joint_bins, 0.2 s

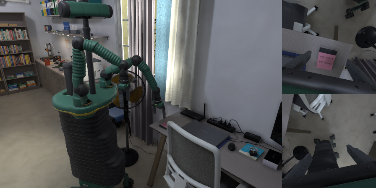R joints -11 -2 2 125 0 57 13, 359 -128 1206, 0 0 -100, 0 -100 0, 110. L joints 1 57 -6 97 -12 19 64, 539 287 917, 11 17 -98, -84 54 0, 110. Torso joints 797. Base. Camera 803 -1251 1740, -26 89 -37, 96 28 0

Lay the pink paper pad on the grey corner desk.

done
